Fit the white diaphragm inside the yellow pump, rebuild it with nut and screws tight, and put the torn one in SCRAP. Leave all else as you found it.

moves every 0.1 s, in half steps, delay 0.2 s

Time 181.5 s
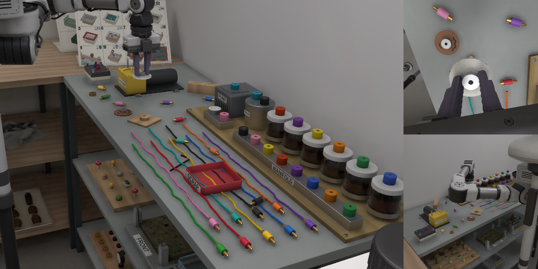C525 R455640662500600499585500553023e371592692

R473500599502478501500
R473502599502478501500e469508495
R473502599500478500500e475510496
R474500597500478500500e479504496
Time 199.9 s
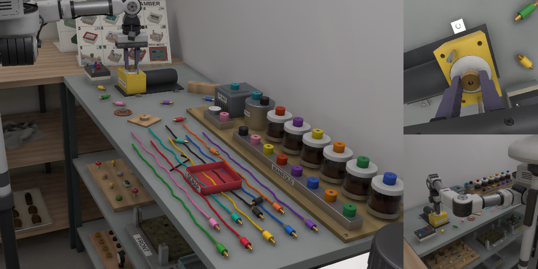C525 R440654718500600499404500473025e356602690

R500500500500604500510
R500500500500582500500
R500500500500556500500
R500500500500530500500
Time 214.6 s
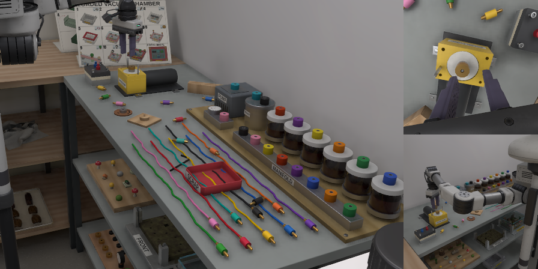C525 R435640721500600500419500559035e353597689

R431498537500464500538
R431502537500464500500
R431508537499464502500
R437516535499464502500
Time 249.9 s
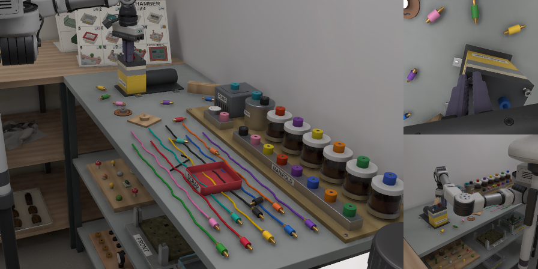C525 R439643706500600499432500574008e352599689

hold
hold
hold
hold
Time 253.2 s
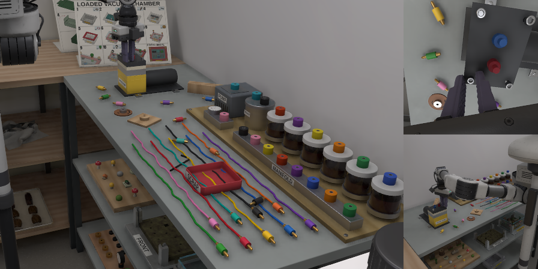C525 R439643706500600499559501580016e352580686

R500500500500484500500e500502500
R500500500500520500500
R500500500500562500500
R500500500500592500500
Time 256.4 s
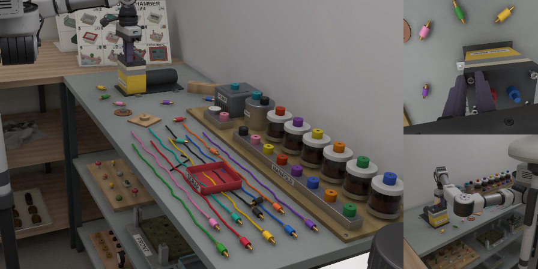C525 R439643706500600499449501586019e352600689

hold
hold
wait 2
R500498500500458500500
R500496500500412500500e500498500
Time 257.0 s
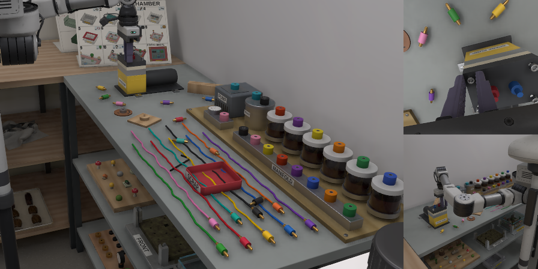C525 R439643706500600499456501590016e352600689

R500496500500396500500
R500496500500396500500
R500496500500394500500
R500496500500394500500
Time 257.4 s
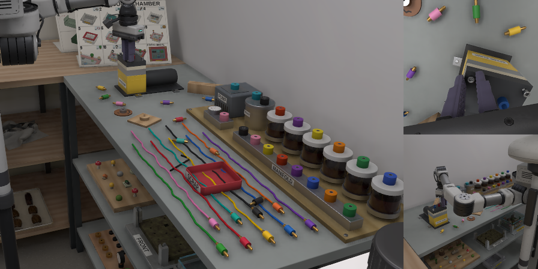C525 R439642706500600499413500549016e352599689

R500496500500394500500
R500496500500394500500
R500496500500394500500
R500494500500394500500
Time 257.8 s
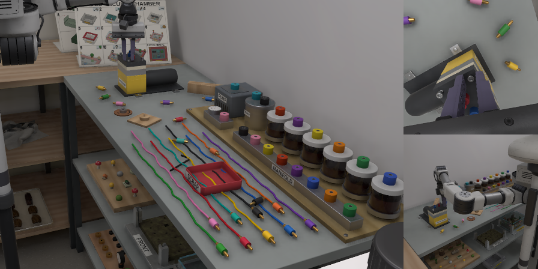C525 R439642706500600499404500471016e352596689

R500496500500394500500
R500496500500396500500
R500496500500396500500
R500494500500400500500
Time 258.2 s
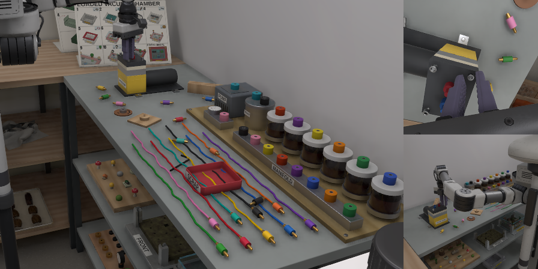C525 R439641706500600499453499412016e352593688

R499486502500422500500
R499478506500448500500
R503480524500462500500e506496501
R506490548500464500500e518500505
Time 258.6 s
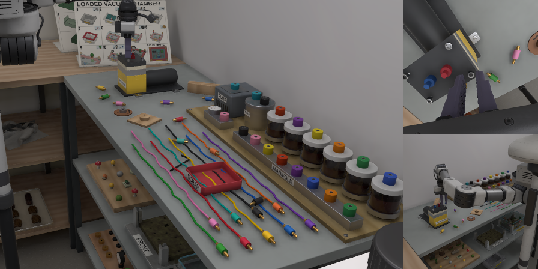C525 R439638706500600499516499401016e352589688

R508498576500464500500
R508500592500464500500
R508502585502464501500
R506504566502464501500
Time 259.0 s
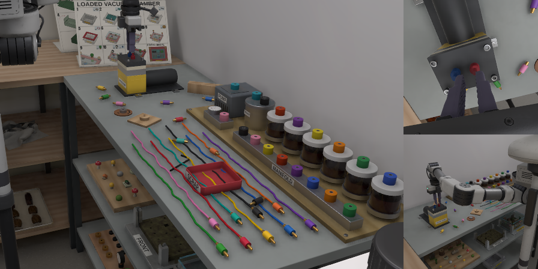C525 R440636719500600499543499410016e355588689

R503512538503464499500
R501520516501460498500
R500516504500436500500
R500508500500410500500
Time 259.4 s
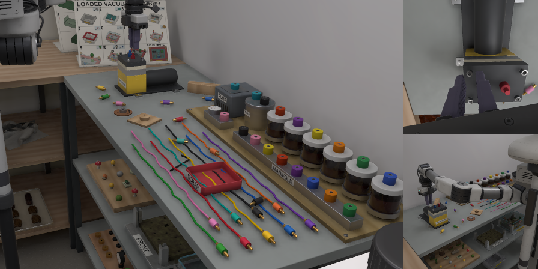C525 R441638730500600499566499425016e362588690

R500504500502396501500
R500504500502394501500
R500504500500394500500
R500504500500394500500
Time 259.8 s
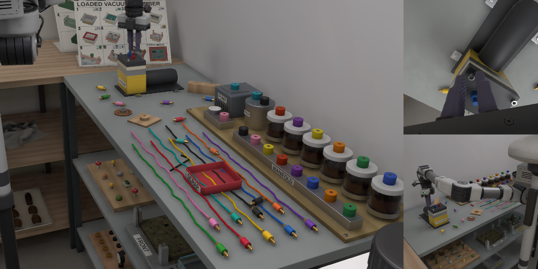C525 R441640731500600499598500483016e362587690

R500504500500396500500
R500504500500396500500
R500504500500394500500
R500504500500394500500
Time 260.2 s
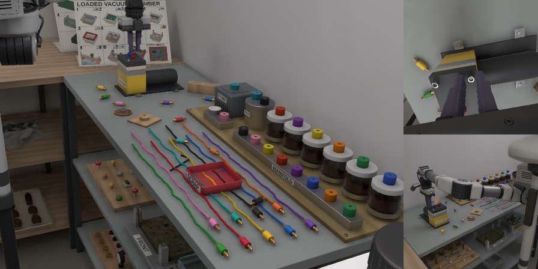C525 R441641731500600499582501557016e362585689

R500504500501394498500e498494499
R500504500500402500500
R500502500500438500500
R500500500
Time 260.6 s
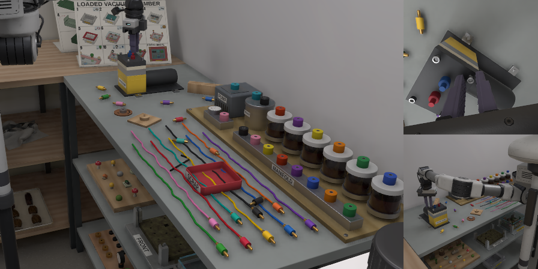C525 R441642731500600499517501599016e362582689

hold
hold
R500500500500500500484
hold
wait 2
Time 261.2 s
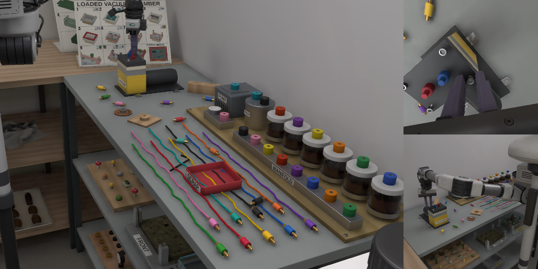C525 R441642731500600499499501600016e362581689

hold
hold
R500500500500506500500
R500500500500530500500
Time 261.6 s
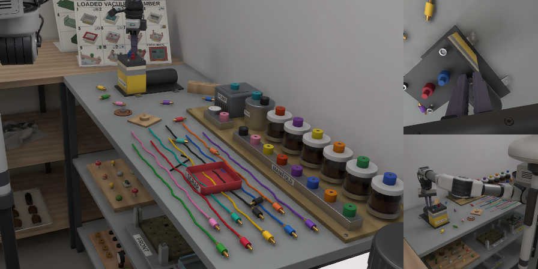C525 R441642731500600499499501600008e362581689

R500500500500560500500
R500500500500586500500
R500500500500604500500
R500500500500610500500
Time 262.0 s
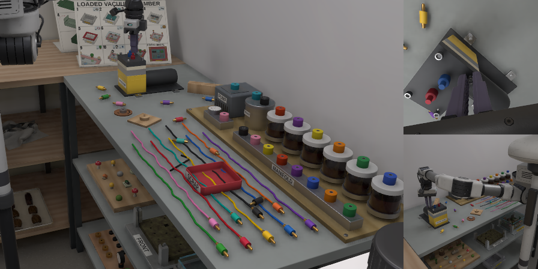C525 R441642731500600499522501598008e362582689

R501500498500610500500
R501500498500612500500
R501500498500612500500
R499500497500612500500
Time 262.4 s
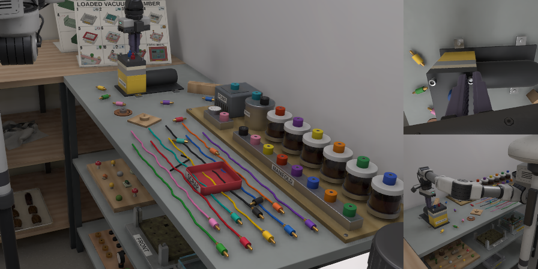C525 R441642731500600499585500553008e362585689

R499500497500612500500
R499500497500612500500
R499500497500610500500e501516503
R498500499500610500500
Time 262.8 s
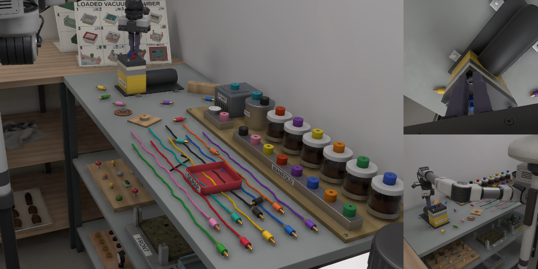C525 R441642731500600499596499472008e362588690

R498500499500612500500
R496500498500612500500
R496500498500612500500
R498500499502612501500
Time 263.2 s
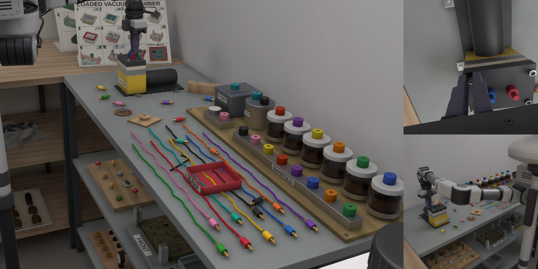C525 R441642731500600499544499410008e362591690

R498500499502610501500
R497500501500610500500
R497500501500612500500
R497500501502612501500
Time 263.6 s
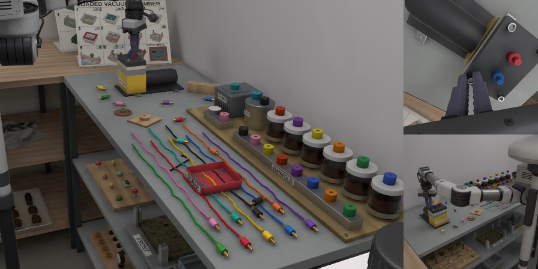C525 R441642730500600499463499407008e362592691

R497500501502612501500
R497500501500610500500
R499502502500610500500
R499500502502612501500
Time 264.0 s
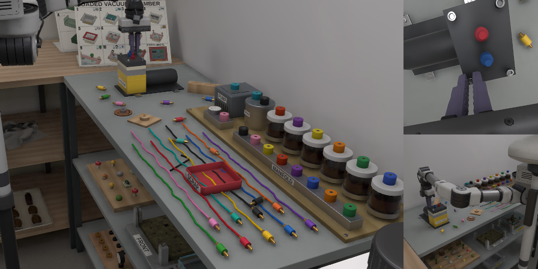C525 R441642730500600499406500466008e362594691

R499500502500608500510
R499500502500586500508
R500502500502562501500e497512501
R500500500500534500500
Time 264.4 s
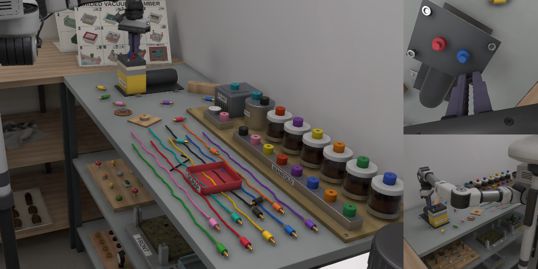C525 R441642730500600499411501546008e362595691

hold
hold
hold
hold
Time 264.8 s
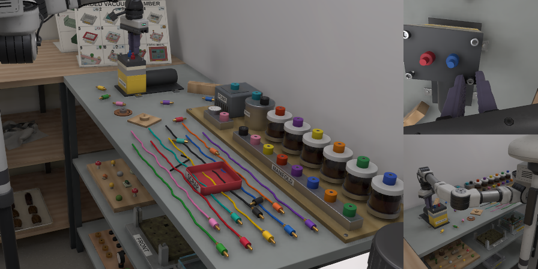C525 R441642731500600499428501570016e362596691

hold
R500500500500464500500
R500500500500428500500
R500500500502406501500
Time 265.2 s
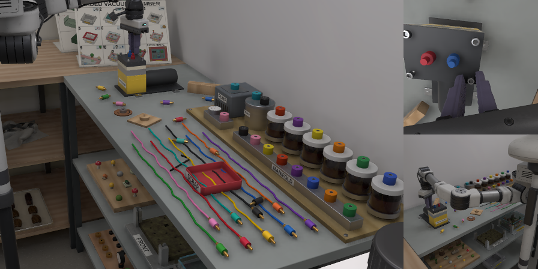C525 R441642730500600499426501567016e362596691

R499500502502396501500
R499500502500390500500
R500500500500388500500
R500500500500388500500
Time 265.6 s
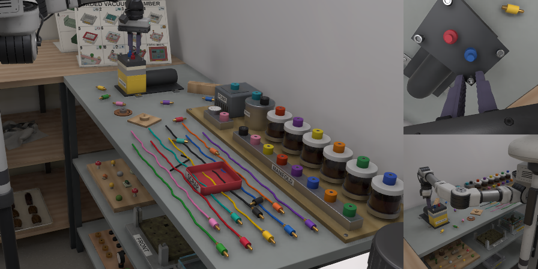C525 R441642731500600499400500501016e362595691

R500500500501390498500
R500500500501388498500
R500500500500388500500
R500500500500388500500
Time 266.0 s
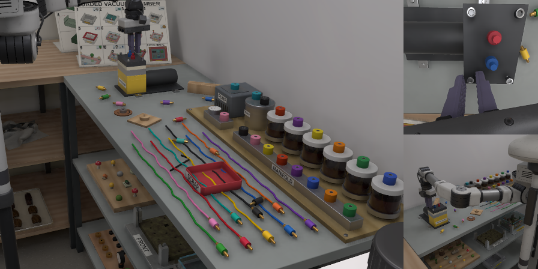C525 R441642731500600500432500427016e362594691

R500500500500388500500
R500500500500390500500
R500500500500390500500
R500500500500388500500
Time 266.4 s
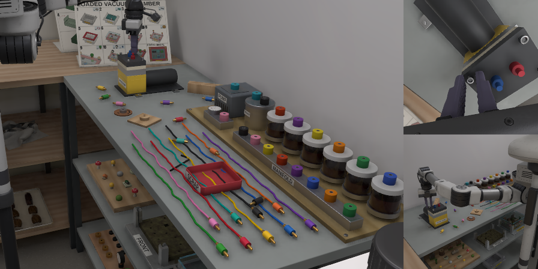C525 R441642731500600499509499400016e362592691

R500500500500388500500
R500500500500388500500
R500500500501388498500
R500500500501390498500
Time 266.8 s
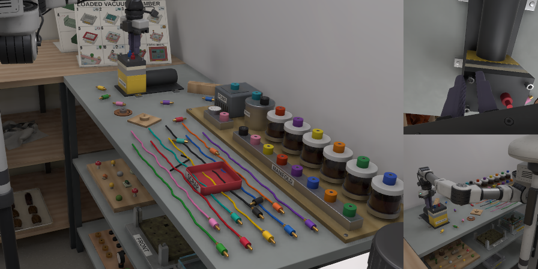C525 R441642731500600499580500440016e362590690

R500500500500390500500
R500500500499388502500
R500498500500388500500
R500500500500388500500
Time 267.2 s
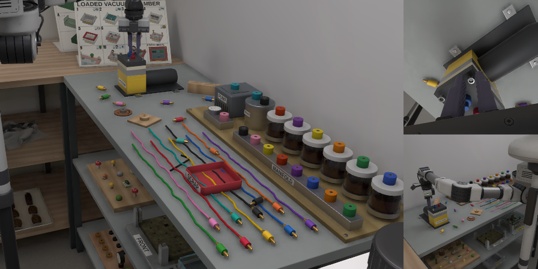C525 R441642730500600499598500519016e362588690

R499500502500390500500
R500500500500390500500
R500500500500394500484
R500500500500418500500
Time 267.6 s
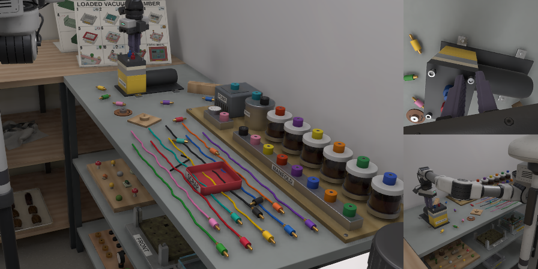C525 R441642731500600499552501585016e362584689

R500498500500450500500
R500500500500494500500
R500500500500536500500
R500500500500574500500
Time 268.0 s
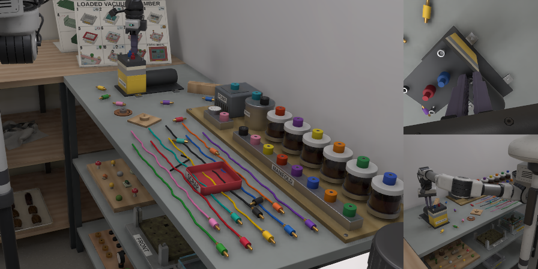C525 R441642731500600499504501600008e362581689

R500500500500598500500e496522503
R500500500500608500500
R500500500500612500500
R500500500500612500500
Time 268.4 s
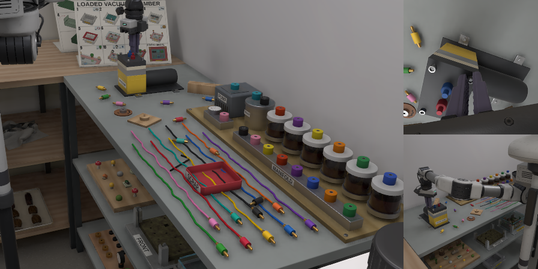C525 R441642731500600499558501581008e362584689

R500500500500610500500
R498500499500610500500
R498500499500612500500
R498500499500612500500
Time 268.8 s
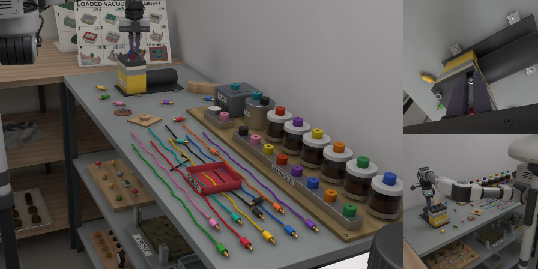C525 R441642731500600499599500511008e362587690

R498500499500612500500
R498500499500612500500
R498500499500610500500
R498500499500610500500
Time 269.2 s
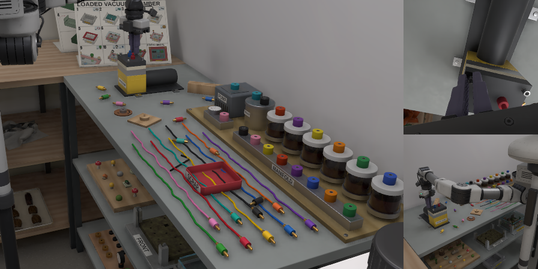C525 R441642731500600499575499433008e362589690

R498500499500612500500
R498500499500612500500
R498500499500612500500e501516503
R498500499500612500500
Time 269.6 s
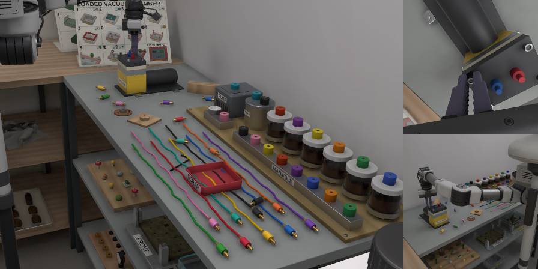C525 R441642731500600499501499400008e362591690

R498500499500610500500
R498500499502610501500
R498500499502612501500
R497500501500612500500
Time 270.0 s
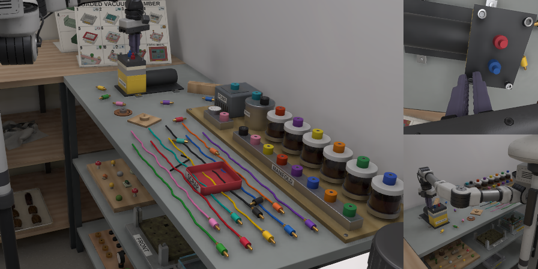C525 R441642731500600499427500432008e362594691

R498500499500612500500
R500500500500610500500
R500500500500608500510
R500502500500596500508
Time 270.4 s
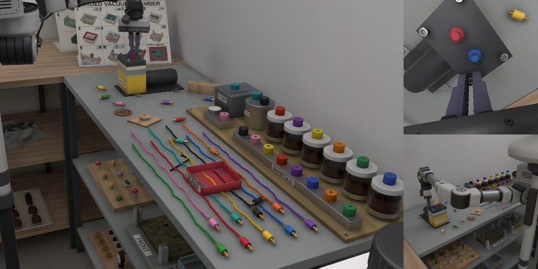C525 R441642730500600499400500510008e362595691

R500502500500578500500
R500500500500544500500
hold
R500500500500502500500
